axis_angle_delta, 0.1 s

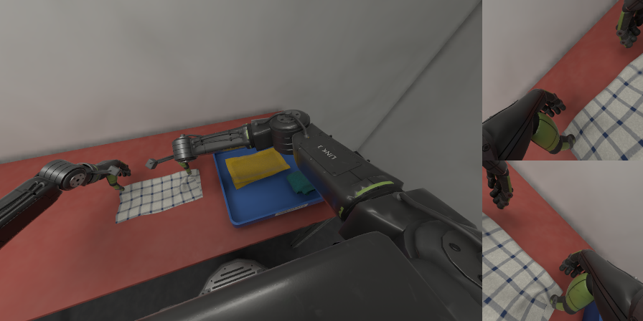R 550 74 59, 0 0 -100, 98 19 0, 50, tips 15 14 124, 21 80 125, 4 79 125, -13 79 122, -28 82 109. L 551 313 59, -1 1 -100, -99 16 1, 51, tips 15 -14 124, 21 -80 126, 4 -79 125, -13 -80 122, -28 -82 109. Base. Camera 97 -20 608, 59 -19 -78, -30 -96 0

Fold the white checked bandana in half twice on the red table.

right position: -2.0 0.7 0.9; rotation: 0.02 0.00 1.00 9.5; thumb: 0.0 0.0 0.0; index: 0.0 0.0 0.0; middle: 0.0 0.0 0.0; ring: 0.0 0.0 0.0; little: -0.1 -0.1 0.0
left position: -0.2 -0.7 0.9; rotation: -0.03 0.01 -1.00 9.6; gripper: 5.1; thumb: 0.0 0.0 0.0; index: 0.0 0.0 0.0; middle: 0.0 0.1 0.0; ring: 0.0 0.0 0.1
base: 0.0 0.0 0.0
